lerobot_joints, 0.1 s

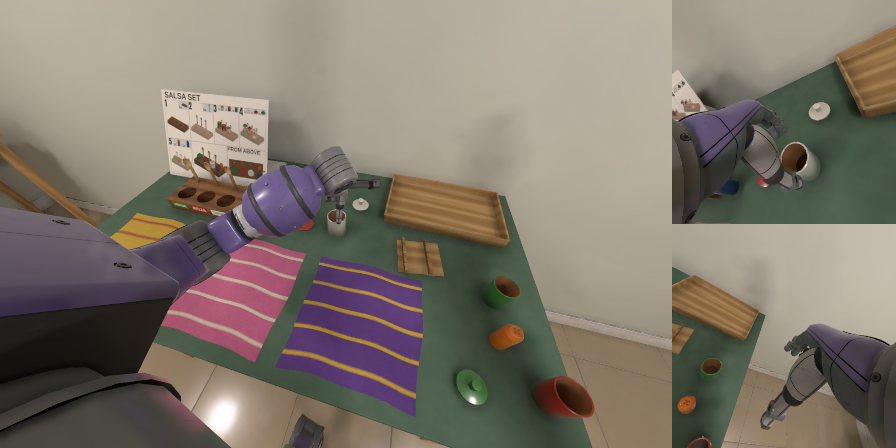R joints 84 75 -42 116 -109 82 -144, 477 -329 312, 0 0 -100, 100 0 0, 96, tips 15 -12 123, 21 106 124, 4 106 125, -13 107 122. L joints 54 36 -34 105 14 -96 64, 539 248 101, 0 0 -100, -84 -54 0, 71, tips 15 -4 125, 24 -90 126, 6 -90 125, -10 -41 66. Torso joints 473. Base. Head 28 48. Camera 135 37 540, 59 31 -74, 47 -88 0
{"right_j1.pos": 84.1, "right_j2.pos": 75.3, "right_j3.pos": -42.4, "right_j4.pos": 116.4, "right_j5.pos": -108.7, "right_j6.pos": 82.5, "right_j7.pos": -143.8, "right_grip.pos": 100, "right_thumb_x.pos": 15.0, "right_thumb_y.pos": -12.0, "right_thumb_z.pos": 123.1, "right_index_x.pos": 21.1, "right_index_y.pos": 105.6, "right_index_z.pos": 124.2, "right_middle_x.pos": 4.0, "right_middle_y.pos": 106.3, "right_middle_z.pos": 125.3, "right_ring_x.pos": -12.5, "right_ring_y.pos": 106.7, "right_ring_z.pos": 121.6, "left_j1.pos": 53.9, "left_j2.pos": 35.8, "left_j3.pos": -34.1, "left_j4.pos": 104.9, "left_j5.pos": 14.4, "left_j6.pos": -95.5, "left_j7.pos": 63.6, "left_grip.pos": 74, "left_thumb_x.pos": 15.0, "left_thumb_y.pos": -3.6, "left_thumb_z.pos": 124.8, "left_index_x.pos": 24.0, "left_index_y.pos": -90.1, "left_index_z.pos": 125.6, "left_middle_x.pos": 6.3, "left_middle_y.pos": -89.7, "left_middle_z.pos": 125.3, "left_ring_x.pos": -9.8, "left_ring_y.pos": -40.5, "left_ring_z.pos": 66.1, "t1.pos": 472.6, "forward.pos": 0.0, "left.pos": 0.0, "turn_left.pos": 0.0, "pan.pos": 28.1, "tilt.pos": 48.1}

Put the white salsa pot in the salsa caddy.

{"right_j1.pos": 84.3, "right_j2.pos": 75.3, "right_j3.pos": -42.3, "right_j4.pos": 116.5, "right_j5.pos": -108.7, "right_j6.pos": 82.6, "right_j7.pos": -143.8, "right_grip.pos": 100, "right_thumb_x.pos": 14.9, "right_thumb_y.pos": -12.0, "right_thumb_z.pos": 123.1, "right_index_x.pos": 21.1, "right_index_y.pos": 105.6, "right_index_z.pos": 124.3, "right_middle_x.pos": 3.9, "right_middle_y.pos": 106.3, "right_middle_z.pos": 125.3, "right_ring_x.pos": -12.6, "right_ring_y.pos": 106.7, "right_ring_z.pos": 121.6, "left_j1.pos": 53.4, "left_j2.pos": 36.2, "left_j3.pos": -35.4, "left_j4.pos": 103.8, "left_j5.pos": 14.1, "left_j6.pos": -93.4, "left_j7.pos": 64.7, "left_grip.pos": 74, "left_thumb_x.pos": 15.1, "left_thumb_y.pos": -3.7, "left_thumb_z.pos": 124.8, "left_index_x.pos": 24.0, "left_index_y.pos": -90.2, "left_index_z.pos": 125.6, "left_middle_x.pos": 6.3, "left_middle_y.pos": -89.9, "left_middle_z.pos": 125.3, "left_ring_x.pos": -9.8, "left_ring_y.pos": -40.5, "left_ring_z.pos": 66.2, "t1.pos": 472.0, "forward.pos": 0.0, "left.pos": 0.0, "turn_left.pos": 0.0, "pan.pos": 28.1, "tilt.pos": 48.0}
